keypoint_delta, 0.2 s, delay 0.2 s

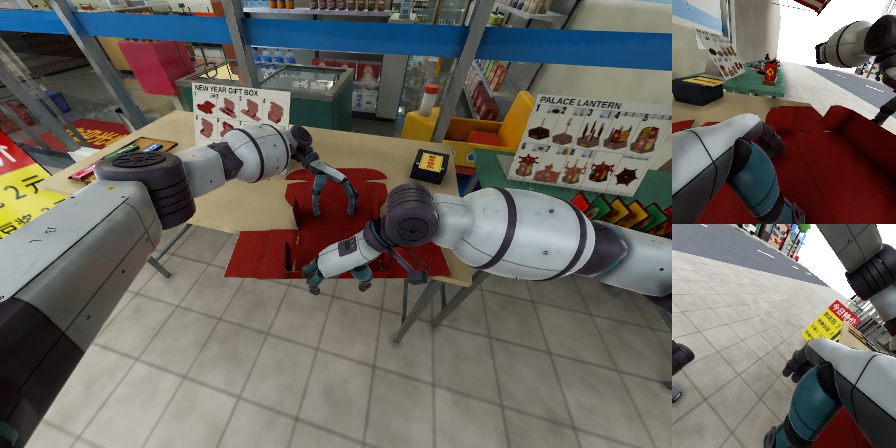R 8 490 247, -1 100 1, -100 -1 -1, 90, tips 21 3 153, 30 113 155, 6 113 154. L -7 518 534, 3 77 -64, -100 3 -1, 90, tips 21 -2 153, 30 -113 155, 9 -112 154. Base. Head 0 48. Camera 1346, 0 74 67, 100 0 0

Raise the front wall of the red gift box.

R500496522506499497497500500t500500500i500500500m498500501 L503512499487494499496503498t500500500i500501500m492496502 B500500500
